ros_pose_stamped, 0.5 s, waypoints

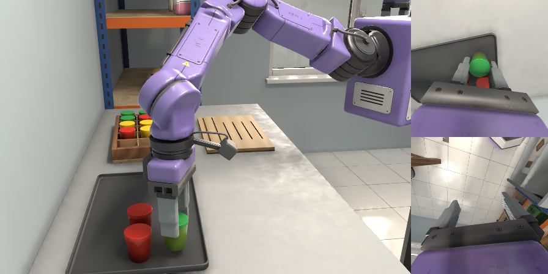R 383 -397 302, 0 0 -100, 0 100 0, 94. L -21 759 69, 0 0 -100, -68 73 0, 44. Base. Camera -525 1014 425, 79 -50 -35, -53 -85 -1
right_pose: {position: {x: 0.3826, y: -0.3971, z: 0.3018}, orientation: {x: 0.000, y: 1.000, z: -0.001, w: 0.001}}
right_gripper: {position: 0.0940}
left_pose: {position: {x: -0.0214, y: 0.7593, z: 0.0694}, orientation: {x: 0.366, y: -0.931, z: 0.000, w: 0.002}}
left_gripper: {position: 0.0437}
base: {forward: 0.0000, left: 0.0000, turn_left: 0.000}

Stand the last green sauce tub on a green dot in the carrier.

right_pose: {position: {x: 0.3829, y: -0.3981, z: 0.3015}, orientation: {x: -0.001, y: 1.000, z: 0.000, w: 0.000}}
left_pose: {position: {x: 0.0577, y: 0.7284, z: 0.1400}, orientation: {x: 0.362, y: -0.932, z: 0.000, w: 0.001}}
left_gripper: {position: 0.0417}
base: {forward: 0.0002, left: 0.0000, turn_left: 0.000}
